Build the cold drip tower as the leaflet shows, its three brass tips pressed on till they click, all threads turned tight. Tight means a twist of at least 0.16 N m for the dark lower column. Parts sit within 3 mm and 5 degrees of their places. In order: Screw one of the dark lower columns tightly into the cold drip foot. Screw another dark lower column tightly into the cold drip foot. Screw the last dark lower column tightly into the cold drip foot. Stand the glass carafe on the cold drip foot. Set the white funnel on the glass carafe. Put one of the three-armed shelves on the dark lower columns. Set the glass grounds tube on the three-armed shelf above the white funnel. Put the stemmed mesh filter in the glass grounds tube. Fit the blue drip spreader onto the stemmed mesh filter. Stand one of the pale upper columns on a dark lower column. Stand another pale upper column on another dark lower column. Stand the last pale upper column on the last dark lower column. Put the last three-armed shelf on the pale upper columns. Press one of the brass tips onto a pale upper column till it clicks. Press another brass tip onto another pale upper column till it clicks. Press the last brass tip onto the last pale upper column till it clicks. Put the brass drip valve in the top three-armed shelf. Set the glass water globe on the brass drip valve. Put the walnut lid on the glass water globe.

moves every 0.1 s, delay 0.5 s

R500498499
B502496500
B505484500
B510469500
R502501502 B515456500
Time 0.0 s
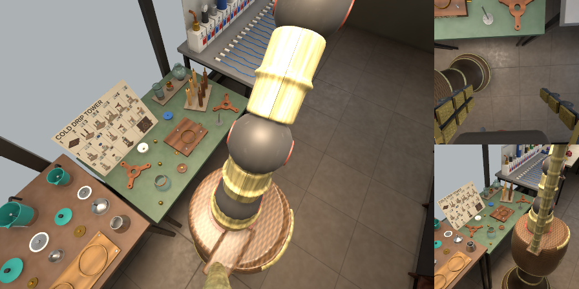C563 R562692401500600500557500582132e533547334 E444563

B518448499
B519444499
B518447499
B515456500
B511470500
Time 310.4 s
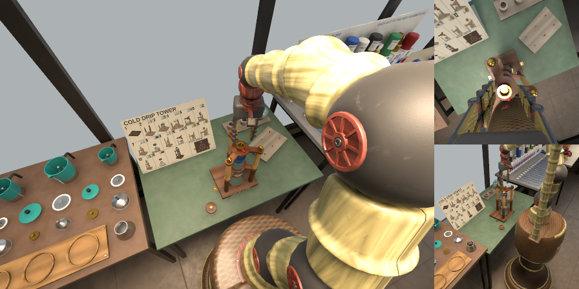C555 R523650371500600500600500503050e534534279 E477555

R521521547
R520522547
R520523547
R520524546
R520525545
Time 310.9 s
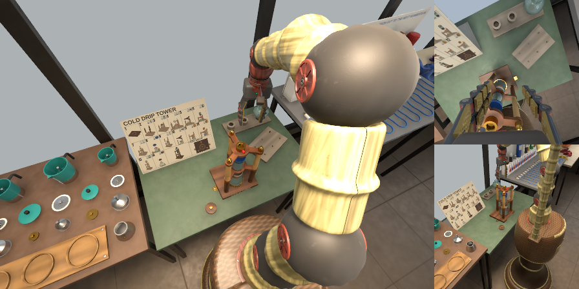C555 R534654395500600499600500502068e535539301 E477555

R519525545
R519525545
R518526545
R518528544
R518528544
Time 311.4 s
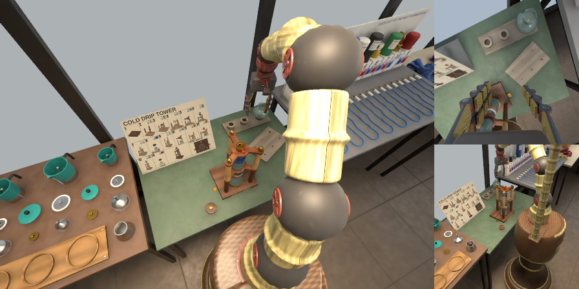C555 R544666418500600499600500502068e539550325 E477555

R519528543
R518528543
R517529542
R517530541
R515528535
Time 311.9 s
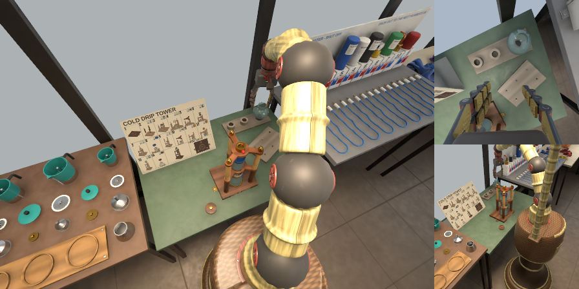C555 R554679441500600499600500502068e544568346 E477555

R511524526
R505513513
R501504503
hold
hold
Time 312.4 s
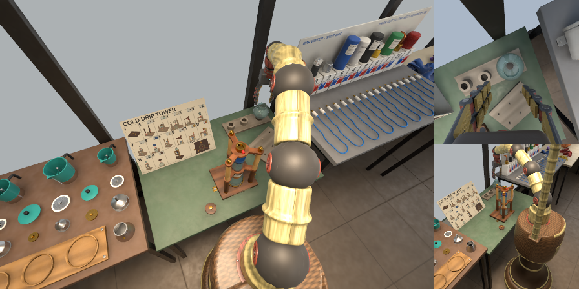C555 R563694463500600499600500502068e549594364 E477555

hold
R499499499
hold
R498497498
R498497497
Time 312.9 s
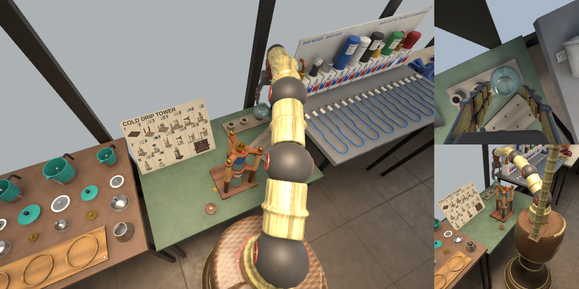C555 R567701470500600500600500502068e551606369 E477555

hold
hold
hold
R498508497
R498518496
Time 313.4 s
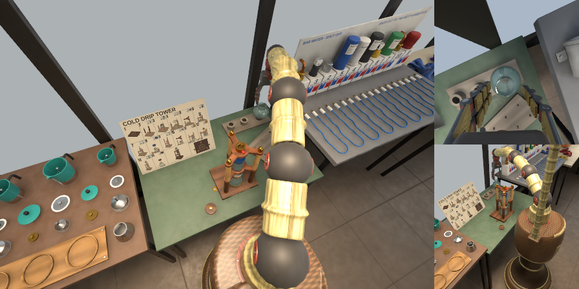C555 R566701470500600500600500502068e551606369 E477555

R498524496
R499519498
R499511498
hold
hold
hold
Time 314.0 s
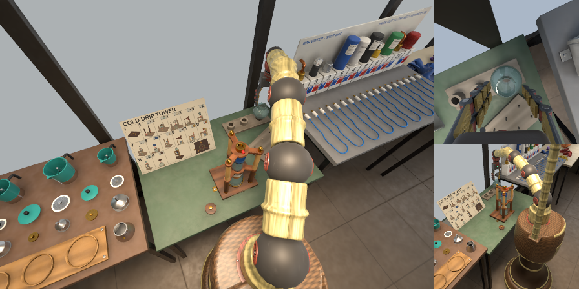C555 R566705470500600500600500502068e551607369 E477555

hold
hold
hold
R500497497
hold
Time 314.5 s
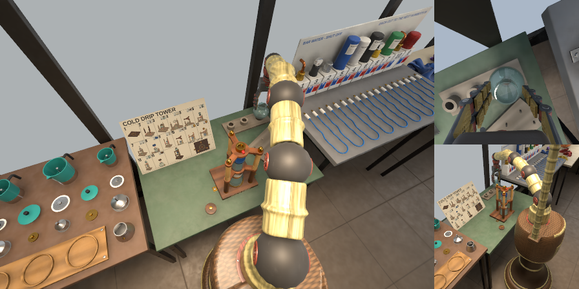C555 R566711470500600500600500502068e551610370 E477555

hold
hold
hold
hold
R499498498501500500476
hold
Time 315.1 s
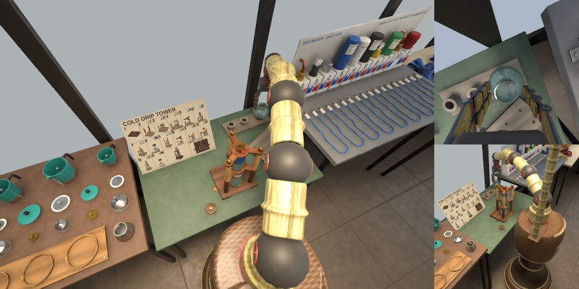C555 R566710469500600500600500502068e551609370 E477555

hold
hold
hold
hold
hold
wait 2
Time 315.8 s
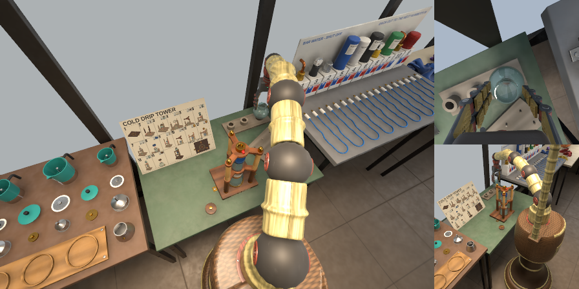C555 R566710469500600501600500502068e551609369 E477555

hold
hold
hold
R500498498500500500493
hold
hold
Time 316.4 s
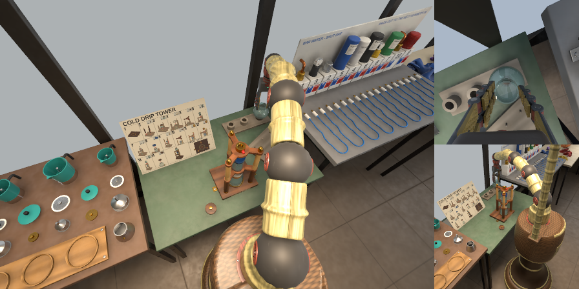C555 R566711469500600501600500502050e551609369 E477555

hold
hold
R499498498500500500504
hold
hold
R500490498
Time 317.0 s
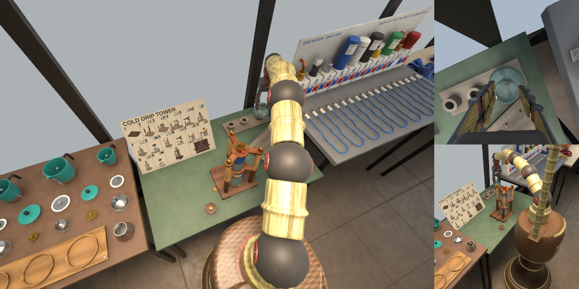C555 R566710469500600500600500502049e551609369 E477555

R499480497
R497467492
R493459483
R489454474
R486454466
R484458461
R483460459
R483462458
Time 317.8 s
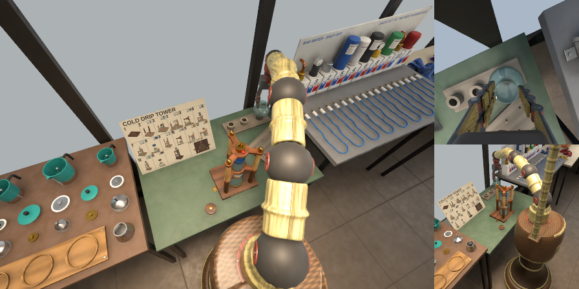C555 R565705468500600500600500502049e550604367 E477555

R483463457
R482464456
R481464456
R481465456
R482465456
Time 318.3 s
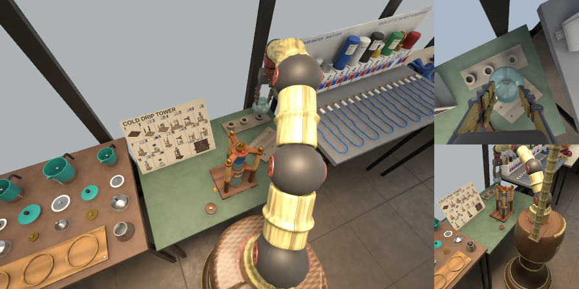C555 R559684453500600501600500502049e546577353 E477555

R482466455
R481466455
R481467455
R481467454
R481469453
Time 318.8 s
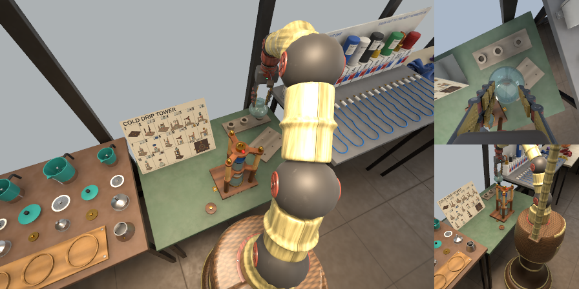C555 R550667432500600501600500502049e541557334 E477555

R481469453
R480470453
R480470454
R480472453
R481473452
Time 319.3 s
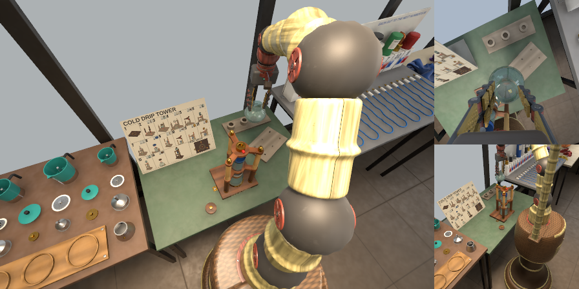C555 R540651410500600501600500503049e537543311 E477555

R480475451
R481478452
R483489459
R487499469
R493503483
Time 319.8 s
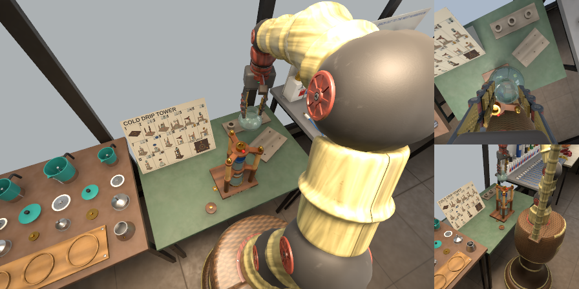C555 R530638387500600501600500502049e534534287 E477555

hold
R501498500499501500500
hold
R501498499500500500500
hold
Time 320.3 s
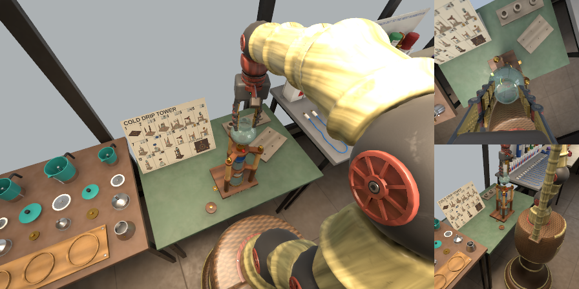C555 R521631366500600501600500503049e535532267 E477555

hold
R502500499
R502503499
R502504499
R501504499
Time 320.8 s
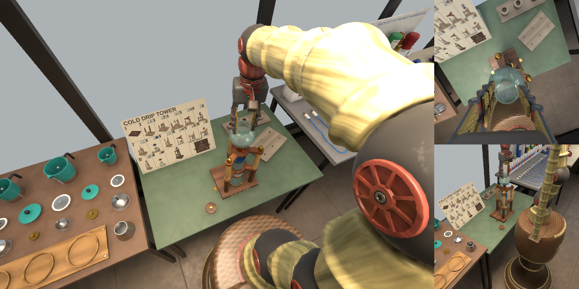C555 R520631364500600500600500502049e535532265 E477555

R501504498
R501505498
R501504499
R501505499
R501505499
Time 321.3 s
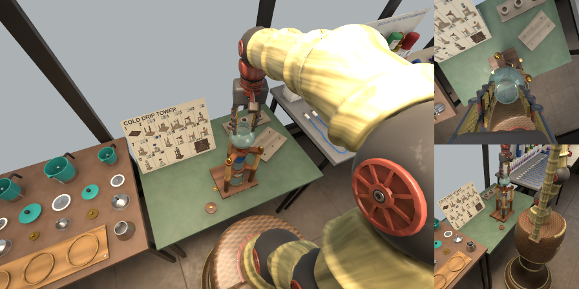C555 R521633364500600500600500502049e535532266 E477555

R501504499
R501501499
hold
hold
R501499499500500500515
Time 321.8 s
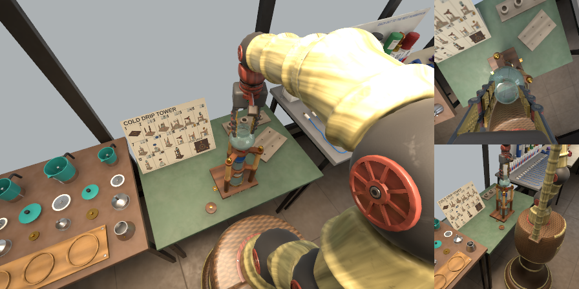C555 R521636364500600500600500502049e535533267 E477555

R500499500
hold
hold
hold
hold
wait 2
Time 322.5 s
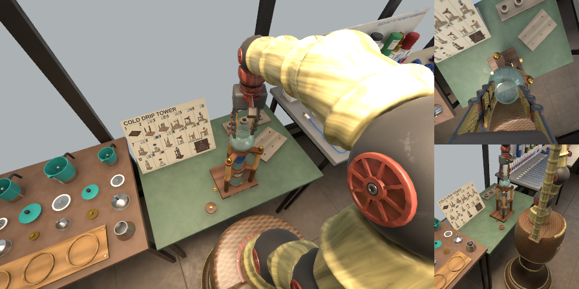C555 R521637364500600500600500502049e535533267 E477555

hold
hold
R502498499
R503499500
hold
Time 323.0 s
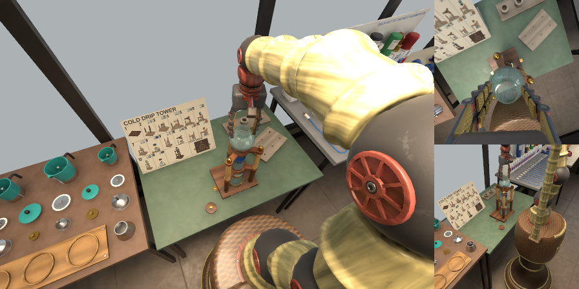C555 R521637365500600500600500502064e535533267 E477555

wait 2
R501486499500500500506
R499474496
R488470485501498500500
R477479470500497500500
R469494461500496500500
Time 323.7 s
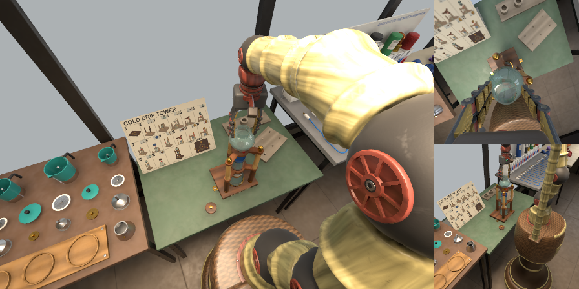C555 R521637365500600500600500502064e535533268 E477555

R467511459500496501500
R469527463499496501500
R474536467499496501500
R478543472
R481546475500498501500
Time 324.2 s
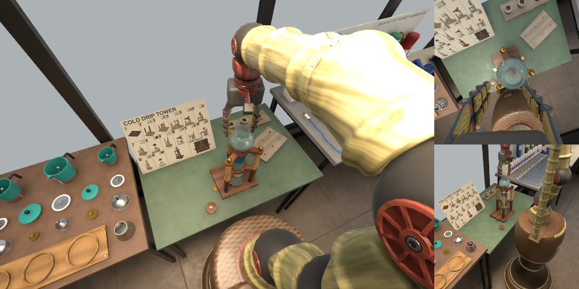C555 R515628357500600500600499505070e537532260 E477555

R484549478500498501500
R487552480499498501500
R490554483499498501500
R491555486
R492555489500499501500
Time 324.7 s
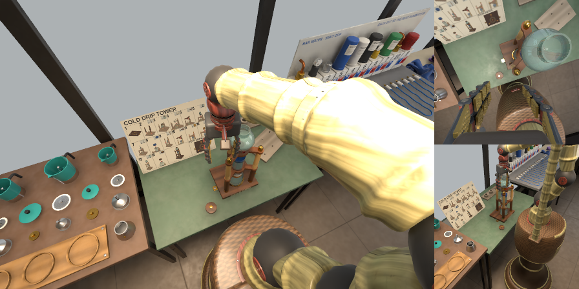C555 R500644341501600501599499510070e541534254 E477555

R494555490500499501500
R496555491
R497556492501499501500
R498556494
R498556495
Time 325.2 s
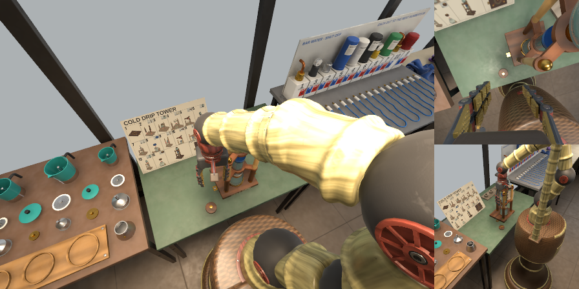C555 R493670333501600500599499513070e538536263 E477555

R499556496
R500555497
R501549498
R502540498
R502523498
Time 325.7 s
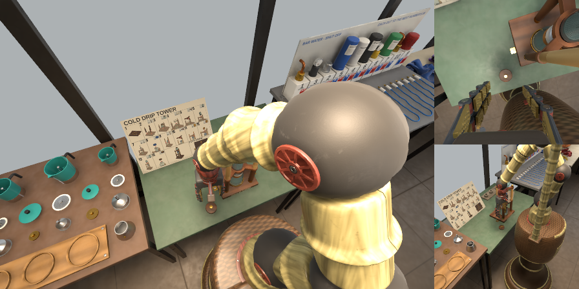C555 R491699330501600500599499515070e525541282 E477555

R502508499
hold
hold
hold
hold
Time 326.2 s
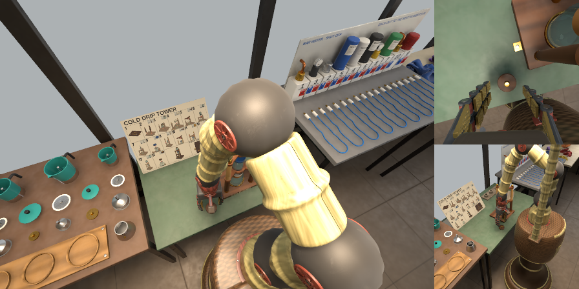C555 R490724329501600500599499515070e511555300 E477555

hold
R501499500
hold
hold
R501510500
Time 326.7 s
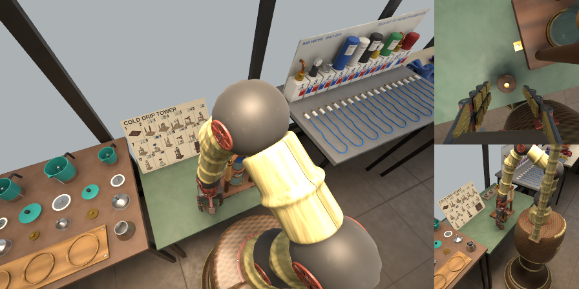C555 R490725329500600501599500515070e510556302 E477555

R501522501
R501528500
R501524500
R501514499
hold
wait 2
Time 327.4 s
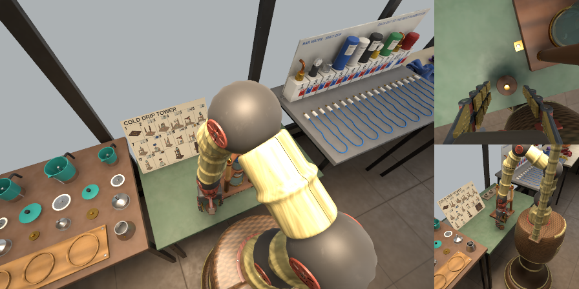C555 R490729330500600501599500515070e507560306 E477555

hold
R501499500500500500478
hold
hold
hold
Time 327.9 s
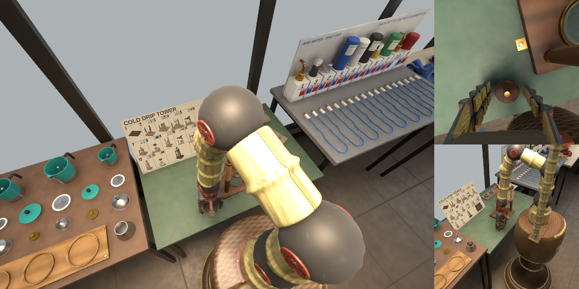C555 R490736329500600501599500515070e504565310 E477555

hold
hold
hold
hold
R501498499500500500494
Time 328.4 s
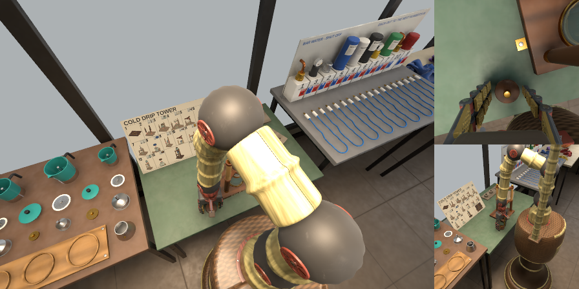C555 R490736329500600501599500515066e504565310 E477555

hold
hold
R501499500
hold
hold
hold
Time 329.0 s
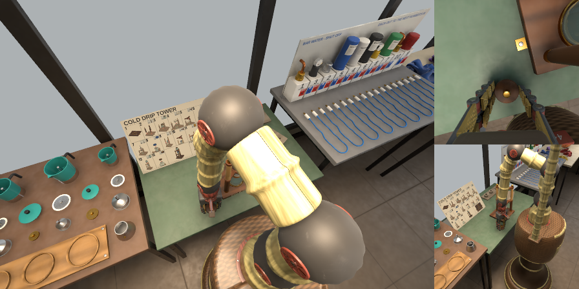C555 R490736329500600500599500515052e504565310 E477555

R501485499
R501469500
R501453501
R503446500
R503441502
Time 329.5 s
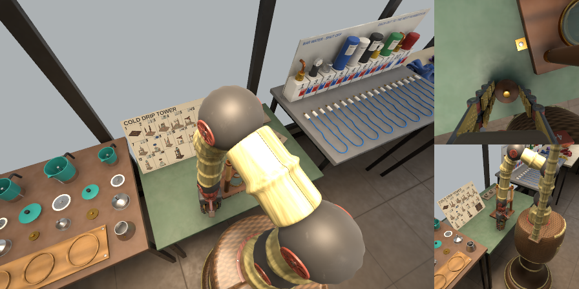C555 R490736329500600500599500515052e504565310 E477555

R503439503
R504439504
R505440505
R506440506
R506439507
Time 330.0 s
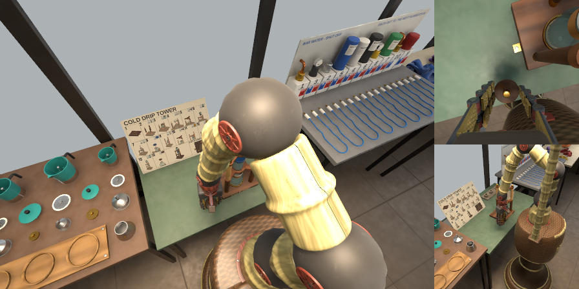C555 R491717329500600501599500515052e512553299 E477555

R507440508
R509440510
R510441512
R512441514
R514442516
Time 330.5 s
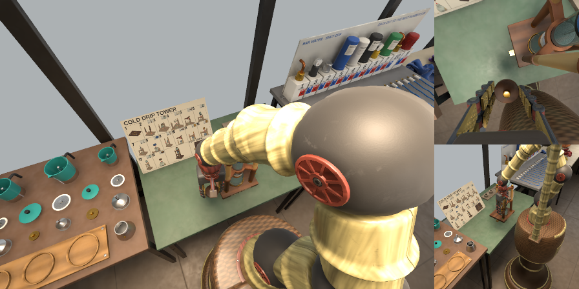C555 R492687332500600501599500515052e529539277 E477555

R516444518
R518445521
R521448524
R525452528
R529457532
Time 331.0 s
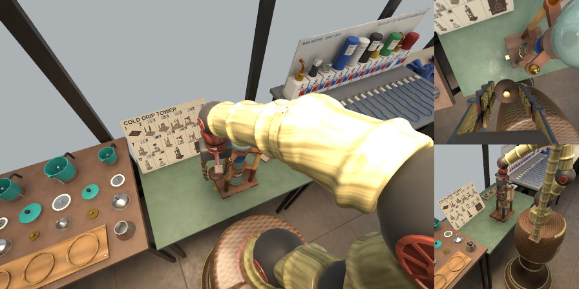C555 R497658337500600501599500515052e539535260 E477555

R533466537500500500500
R535477540
R531496535
R524509526
R514511513
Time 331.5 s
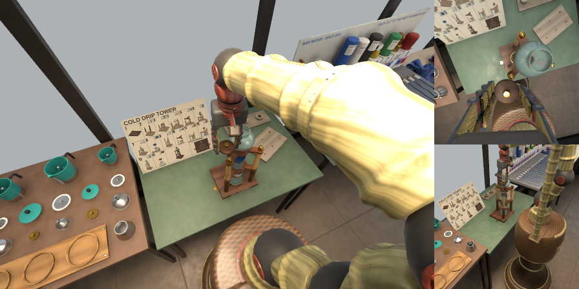C555 R507633349499600500599500515052e540533254 E477555

hold
R502499499
hold
hold
R501500501
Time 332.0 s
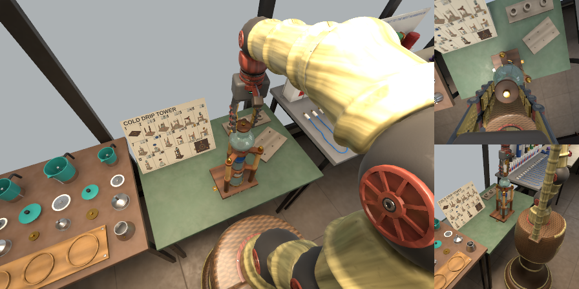C555 R520628364499600500599501515052e536532264 E477555

R500502500
R500503499
R501503498
R501503499
R501503499
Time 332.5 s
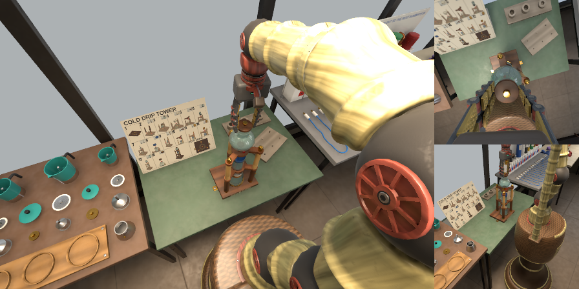C555 R521629365500600501599500515052e536532265 E477555

R501504499
R501504499
R501504499
R501503499
R501499499
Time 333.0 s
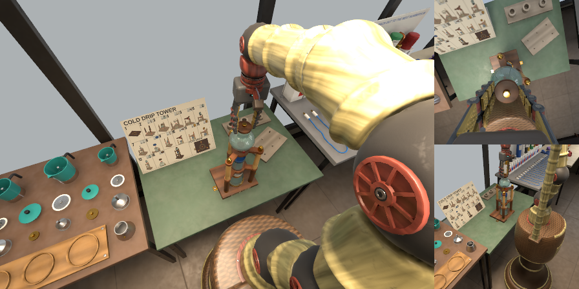C555 R521631365500600500599500515052e535532266 E477555

hold
hold
hold
hold
hold
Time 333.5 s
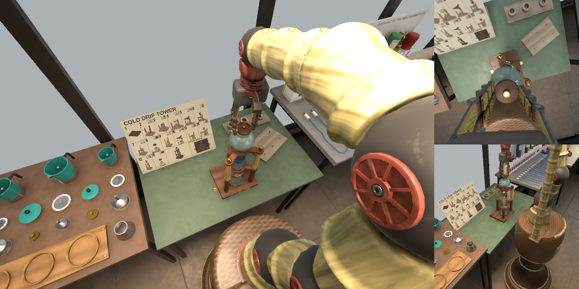C555 R521633365500600501599500515052e535532267 E477555

R501499499500500500514
hold
hold
hold
hold
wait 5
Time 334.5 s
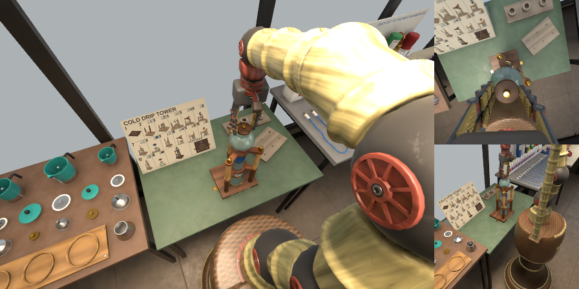C555 R521633365500600500599500515056e535532267 E477555

hold
hold
R501498499
R501498498
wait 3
R501488499500500500534
R501476499
R502462496
R503456491
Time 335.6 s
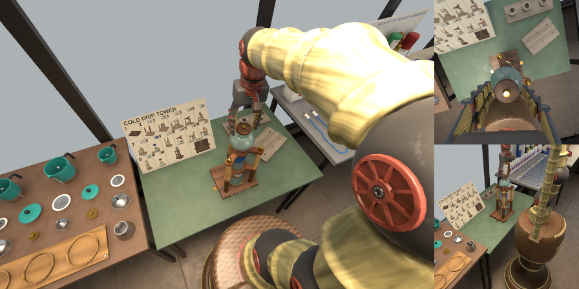C555 R521633365500600500599500515066e535532266 E477555

R504457480
R505465469
R506480466
R506494471
R504501484
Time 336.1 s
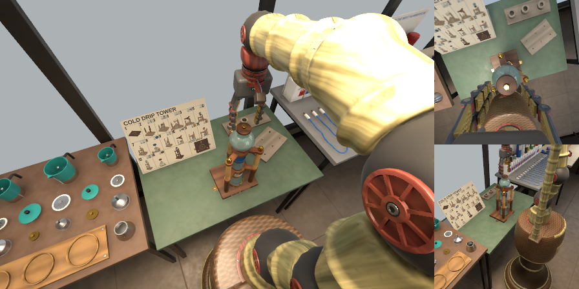C555 R521622364500600501599500515067e536531263 E477555

R502501495
hold
R501499500
hold
hold
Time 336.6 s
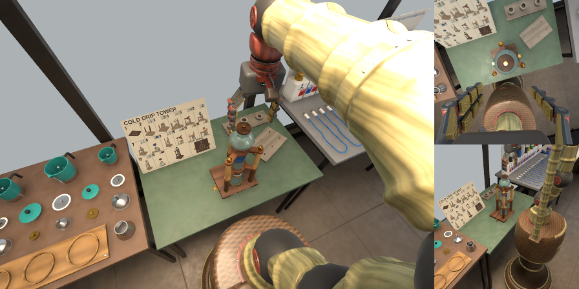C555 R523611351500600501599500515100e538532249 E477555

hold
R501499498
hold
hold
R502498499
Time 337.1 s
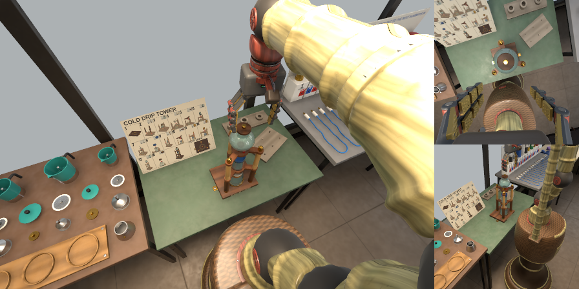C555 R523611350500600500599500515100e538532248 E477555

hold
hold
hold
hold
hold
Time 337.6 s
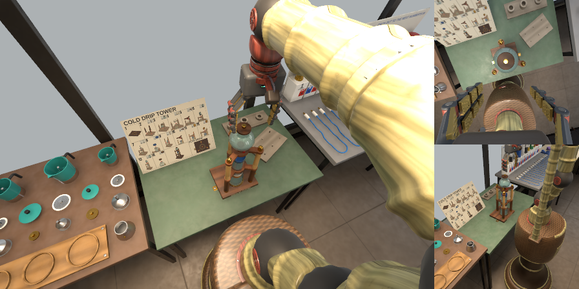C555 R523612350500600500599500515100e538532247 E477555

hold
hold
hold
hold
hold
